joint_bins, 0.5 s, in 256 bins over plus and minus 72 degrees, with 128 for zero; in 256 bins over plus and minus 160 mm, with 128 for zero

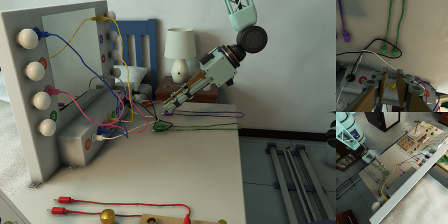R joints 10 67 138 -17 -73 -10, 738 -24 106, 75 16 -64, -21 98 0, 21. Torso joints 327. Camera 585 869 479, 17 -90 -41, -98 -17 -2

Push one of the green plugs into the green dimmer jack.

126 136 117 129 130 130 31 128
